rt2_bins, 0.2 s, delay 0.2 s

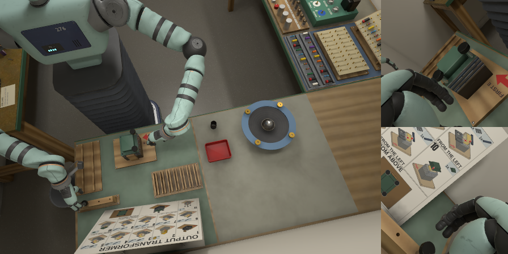R 594 -80 142, -1 0 -100, 100 1 -1, 33, tips 13 17 104, 20 62 105, 6 62 105. L 432 265 161, 0 0 -100, -1 100 0, 30, tips 13 -18 104, 20 -60 105, 5 -61 105. Base. Camera 780 392 1097, -38 1 -93, 20 98 -7

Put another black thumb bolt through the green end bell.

0 129 127 119 128 127 129 151 128 128 128 128 128 128 128 128 128 128 128 128 128 128 128 159 128 128 128 128 128 128 128 128 128 128 128 128
